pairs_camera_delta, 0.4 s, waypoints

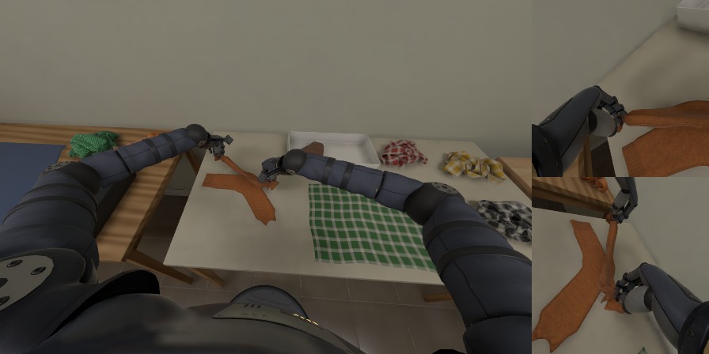R 16 14 706, 0 62 78, -53 -67 52, 0, tips 17 49 121, 23 59 126, 4 51 123, -13 51 122, -27 52 110. L -204 -95 795, 0 62 78, -10 78 -62, 0, tips 11 -50 120, 22 -57 126, 3 -60 126, -13 -52 122, -28 -54 109. Base. Head 12 52. Camera 1472, 0 -62 -79

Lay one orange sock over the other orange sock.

R: position x=-9 y=+37 z=+21 rotation rx=+0.5 ry=+0.4 rz=+0.4 thumb thumb_x=+4 thumb_y=+26 thumb_z=-16 index index_x=-4 index_y=-24 index_z=-11 middle middle_x=+1 middle_y=-5 middle_z=-3 ring ring_x=+0 ring_y=+1 ring_z=+0 little little_x=+0 little_y=+0 little_z=+0 | L: position x=-11 y=+35 z=+22 rotation rx=+0.3 ry=-1.2 rz=-1.6 thumb thumb_x=+8 thumb_y=-26 thumb_z=-17 index index_x=-2 index_y=+22 index_z=-10 middle middle_x=+2 middle_y=+13 middle_z=-6 ring ring_x=+0 ring_y=-1 ring_z=+0 little little_x=+0 little_y=+0 little_z=+0 | base forward=+0 left=+0 turn_left=+0.0 | head pan=-0.1 tilt=+0.0
